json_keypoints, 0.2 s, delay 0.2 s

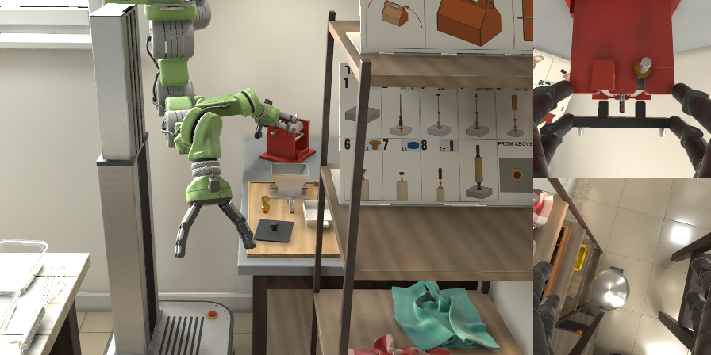R 237 -772 215, 13 -48 -87, -96 -29 1, 126, tips 18 -74 147, 18 74 147, -18 74 147, -18 -74 147. L 390 235 152, 45 73 -51, -85 53 1, 92, tips 18 54 147, 18 -54 147, -18 -55 147, -18 56 146. Base. Camera 337 -1911 869, 0 92 -40, 100 0 2
{"right": {"points": [221.3, -714.0, 318.4, 307.3, -750.5, 213.5, 167.5, -793.1, 215.6], "thumb": [18.4, -73.9, 146.7], "index": [18.4, 73.7, 146.7], "middle": [-18.4, 73.7, 146.7], "ring": [-18.4, -73.7, 146.7]}, "left": {"points": [336.9, 146.8, 213.5, 342.8, 264.2, 152.6, 437.8, 205.4, 151.0], "thumb": [18.4, 53.9, 146.6], "index": [18.4, -53.8, 146.7], "middle": [-18.4, -55.3, 146.5], "ring": [-18.4, 55.6, 146.3]}, "base": [0.0, 0.0, 0.000]}

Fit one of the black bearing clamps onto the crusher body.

{"right": {"points": [221.2, -714.1, 318.5, 307.2, -750.5, 213.6, 167.4, -793.2, 215.6], "index": [18.4, 73.6, 146.7], "middle": [-18.4, 73.6, 146.7], "ring": [-18.4, -73.6, 146.7]}, "left": {"points": [336.3, 146.6, 199.7, 342.0, 264.1, 139.0, 437.3, 205.3, 137.5], "thumb": [18.4, 53.5, 146.5], "index": [18.4, -54.4, 146.3], "middle": [-18.4, -38.4, 146.5], "ring": [-18.4, 38.1, 147.3]}}
